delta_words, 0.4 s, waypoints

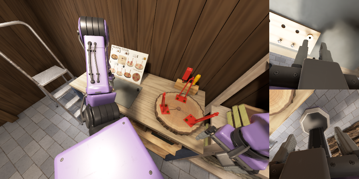R 283 387 47, 0 100 0, 53 0 -85, 94. L -215 581 556, 1 100 0, 96 -1 -27, 30. Base. Head 58 49. Camera 664, 0 75 66, 100 0 0

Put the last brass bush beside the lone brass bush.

R right 0 L left 12 down 26 away 1 ccw 2 B500500500
